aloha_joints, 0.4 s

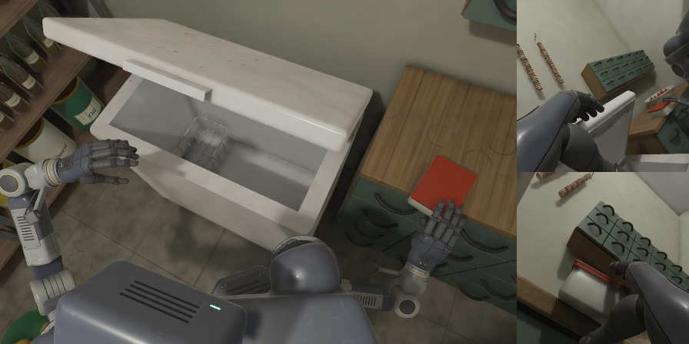R joints 87 -1 28 88 120 -75 -102, 133 -600 911, 71 -68 -17, 12 -11 99, 96, tips 17 -2 125, 24 125 114, 4 130 119, -15 126 113, -33 113 96. L joints 42 57 -40 88 132 -85 -49, 422 89 1123, -14 -80 -59, 5 59 -81, 86, tips 15 4 125, 21 -97 125, 4 -98 125, -12 -98 122, -28 -98 106. Torso joints 510. Camera 37 -165 1774, 40 -4 -92, -30 -95 -9
[0.738, 1.001, -0.705, 1.532, 2.296, -1.488, -0.857, 0.90, 0.015, 0.004, 0.125, 0.021, -0.097, 0.125, 0.004, -0.098, 0.125, -0.012, -0.098, 0.122, -0.028, -0.098, 0.106, 1.523, -0.021, 0.488, 1.536, 2.094, -1.314, -1.772, 1.00, 0.017, -0.002, 0.125, 0.024, 0.125, 0.114, 0.004, 0.130, 0.119, -0.015, 0.126, 0.113, -0.033, 0.113, 0.096, 0.510]

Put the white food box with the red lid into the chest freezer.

[0.738, 1.001, -0.704, 1.532, 2.296, -1.488, -0.857, 0.89, 0.015, 0.004, 0.125, 0.021, -0.097, 0.125, 0.004, -0.097, 0.125, -0.012, -0.097, 0.122, -0.028, -0.098, 0.106, 1.505, -0.017, 0.470, 1.519, 2.103, -1.284, -1.805, 1.00, 0.017, -0.002, 0.125, 0.023, 0.126, 0.114, 0.004, 0.129, 0.120, -0.015, 0.126, 0.114, -0.034, 0.114, 0.095, 0.510]
